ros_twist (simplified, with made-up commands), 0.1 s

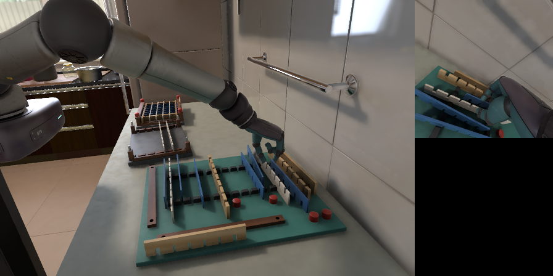R 732 -17 78, 8 0 -100, 99 -12 8, 8, tips 15 31 125, 15 63 125, 7 44 74, -10 41 66, -21 39 60. Base. Camera 490 -651 437, 10 91 -40, 99 -13 -6

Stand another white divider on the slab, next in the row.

twist: {linear: {x: 0.000, y: 0.000, z: 0.000}, angular: {x: 0.00, y: 0.00, z: 0.00}}
gripper: {position: 0.008}
thumb: {thumb_x: 0.000, thumb_y: 0.000, thumb_z: 0.000}
index: {index_x: 0.000, index_y: 0.000, index_z: 0.000}
middle: {middle_x: 0.000, middle_y: 0.000, middle_z: 0.000}
ring: {ring_x: 0.000, ring_y: 0.000, ring_z: 0.000}
little: {little_x: 0.000, little_y: 0.000, little_z: 0.000}
cmd_vel: {linear: {x: 0.000, y: 0.000}, angular: {z: 0.00}}
